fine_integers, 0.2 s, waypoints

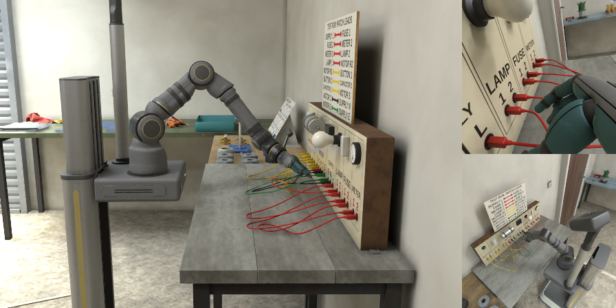R 604 -100 118, 83 -15 -54, -18 -98 1, 38, tips 7 1 104, 13 67 106, 5 36 62. Base. Camera 317 -1593 499, 2 98 -21, 100 -2 0
60397,-9991,11764,26682,-2362,14610,3787,730,124,10388,1287,6735,10566,525,3607,6232,0,0,0

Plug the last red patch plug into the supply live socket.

53975,-9866,14928,26685,-2389,14572,2906,1239,1030,10490,1292,6773,10579,501,3628,6203,3,-10,-1
